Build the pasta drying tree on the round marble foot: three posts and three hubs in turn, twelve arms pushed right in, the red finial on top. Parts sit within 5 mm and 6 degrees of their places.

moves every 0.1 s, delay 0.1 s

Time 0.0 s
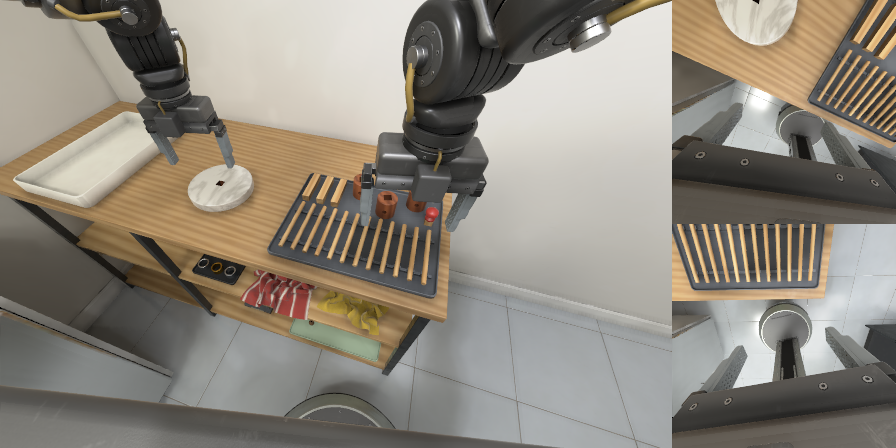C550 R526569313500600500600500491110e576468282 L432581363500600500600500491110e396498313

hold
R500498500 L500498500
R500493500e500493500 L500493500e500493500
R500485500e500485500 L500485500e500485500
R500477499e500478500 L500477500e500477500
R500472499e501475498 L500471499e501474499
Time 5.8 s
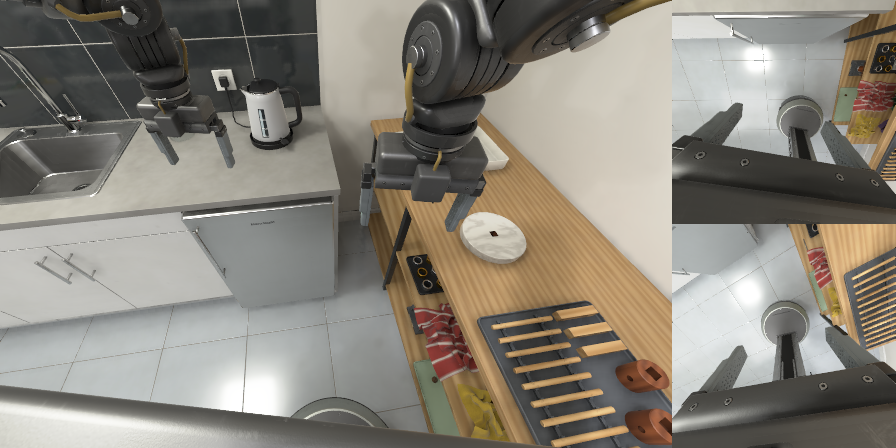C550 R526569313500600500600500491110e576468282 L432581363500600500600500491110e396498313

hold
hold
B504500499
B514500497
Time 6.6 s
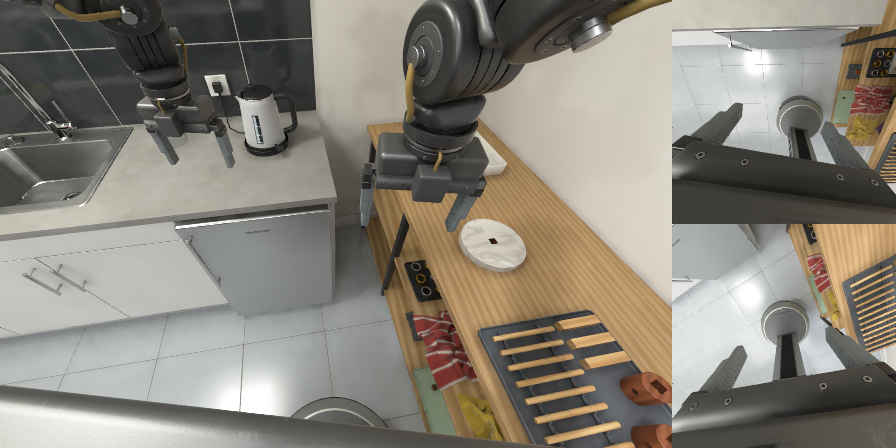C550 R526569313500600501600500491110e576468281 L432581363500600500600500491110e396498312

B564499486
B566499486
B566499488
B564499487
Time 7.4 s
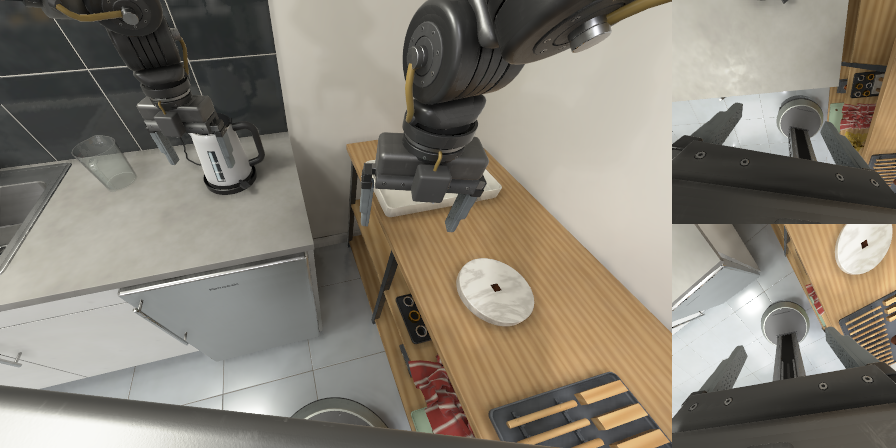C550 R526570312500600499600500491110e576468281 L432582362500600499600500491110e396498312

B515500495
B505500496
B499500491
B499500481
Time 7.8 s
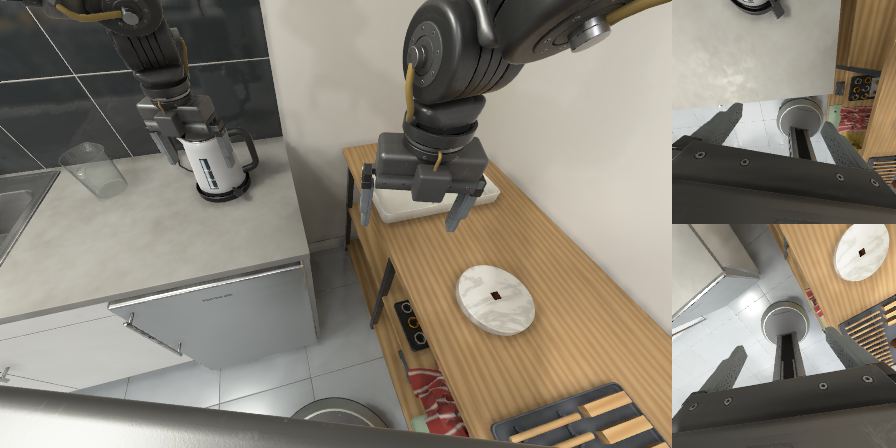C550 R526570313500600500600500491110e576468282 L432581363500600500600500491110e396498313

B499500471
L503501502 B500500461
R503501502 L503501503 B499500452
L503500501 B499500444
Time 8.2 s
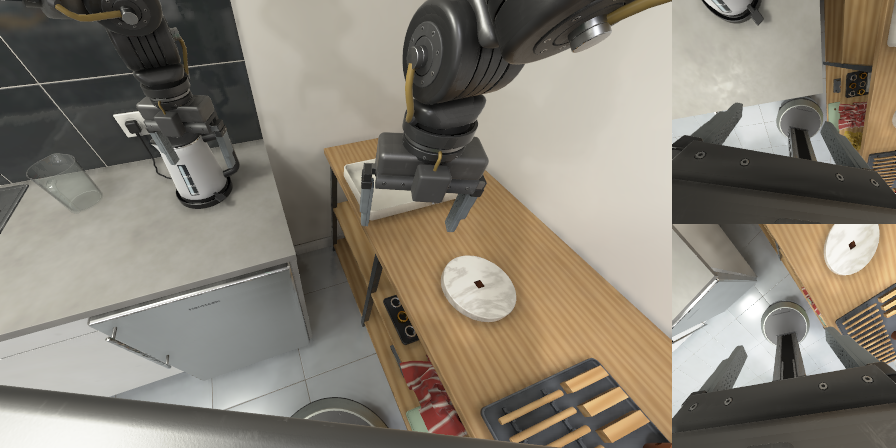C550 R526569313500600500600500491110e575468283 L432581363500600500600500491110e395498311

B499500436
B499500430
R501500499 L501499499 B499500425
B499500420
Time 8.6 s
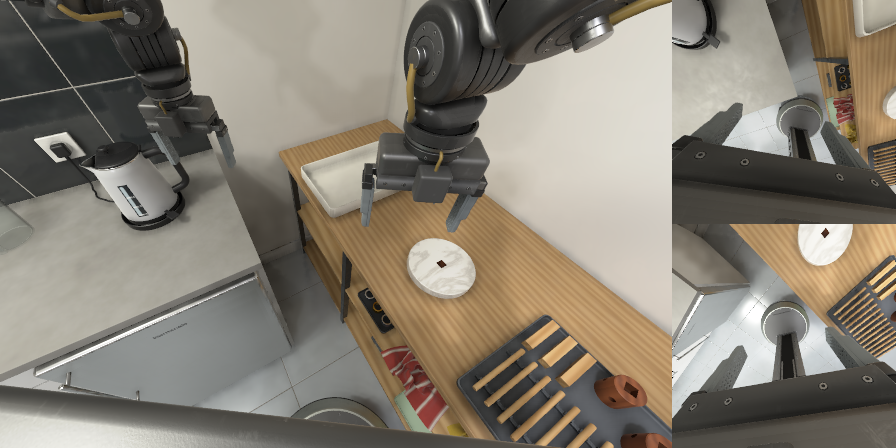C550 R527569313500600500600500491110e575468285 L432581363500600500600500491110e394498311

L501500501 B499500417
R501500500 B499500414
B499500414
B499500415
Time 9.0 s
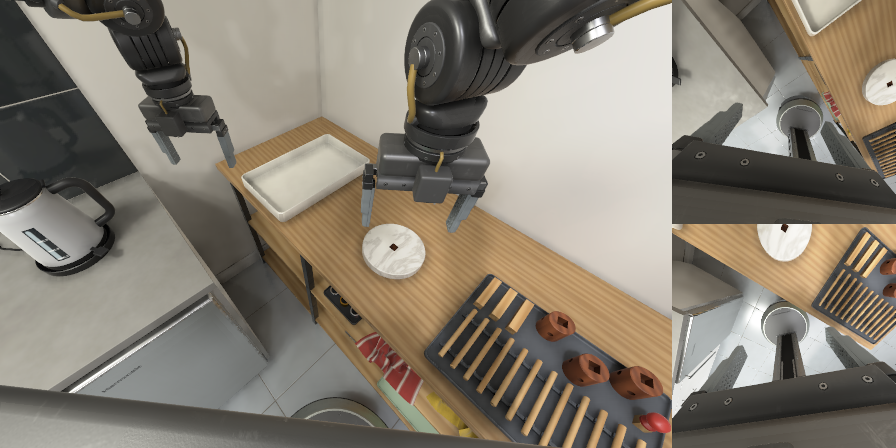C550 R527570313500600500600500491110e575468284 L433581363500600500600500491110e394498310

B499500416
B499500418
B499500421
B499500427
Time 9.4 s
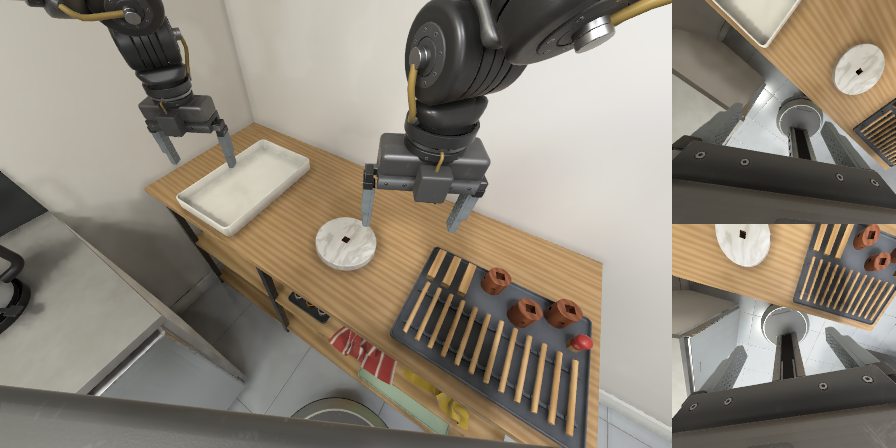C550 R527570313500600500600500491110e575468284 L433581363500600500600500491110e394498311

B499500433
B499500439
R499499499 B499500448
L498500499 B499500457
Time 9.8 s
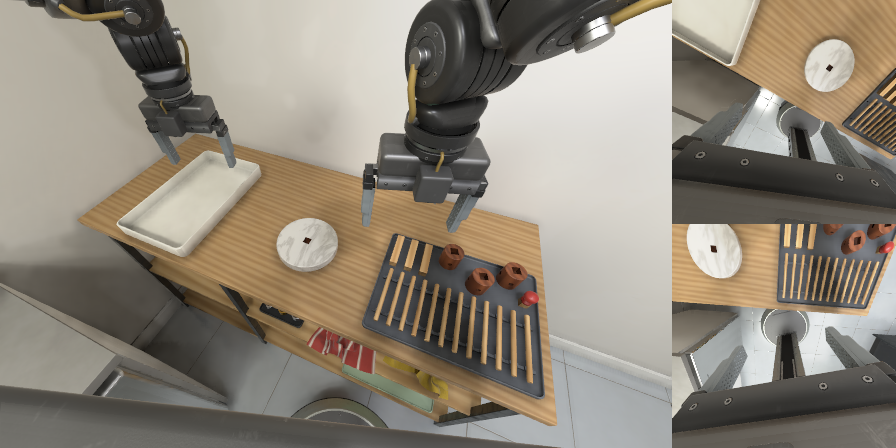C550 R527570313500600500600500491110e575468284 L432581363500600500600500491110e395498312

B499500466
R498500500 B500500475
B500500485
L498500499
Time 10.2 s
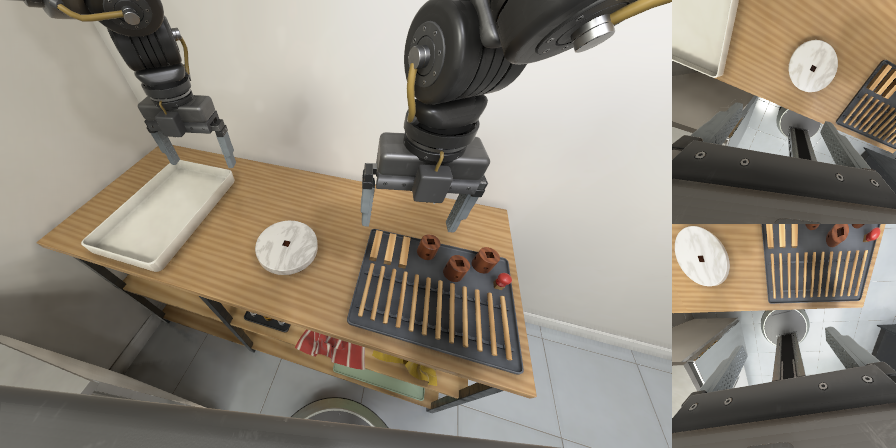C550 R526569313500600500600500491110e576468283 L432581363500600500600500491110e396498313

hold
hold
hold
R500500500
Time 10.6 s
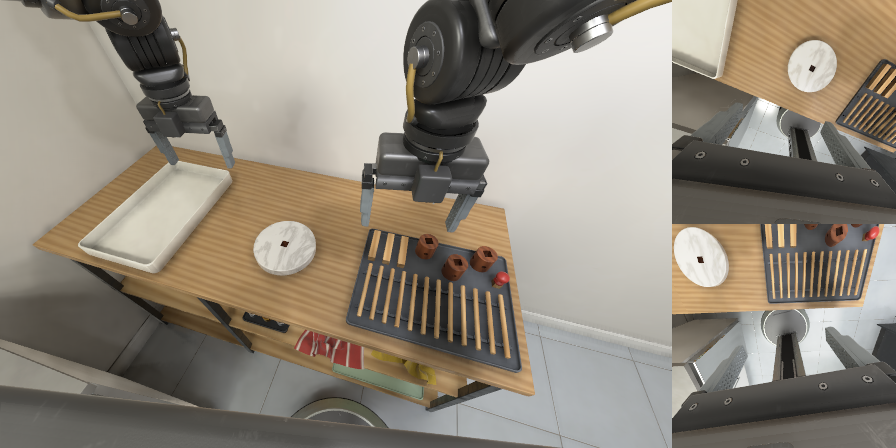C550 R527569313500600500600500491110e577468282 L432581363500600500600500491110e396498313

hold
hold
hold
L500500500
hold
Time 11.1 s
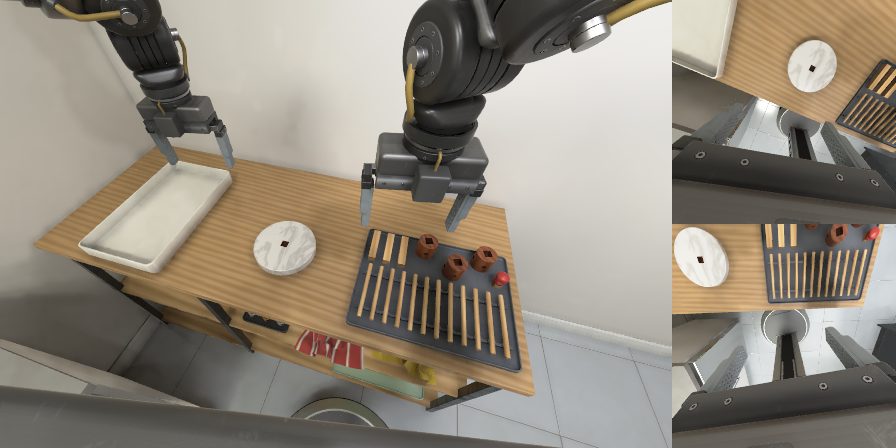C550 R526570313500600500600500491110e576468282 L432581363500600500600500491110e396498313

hold
R501511506502500499460 L492501506502502496460
R501525513504501498460 L483502512504505492460
R502543522505501497460 L468504520507507487460
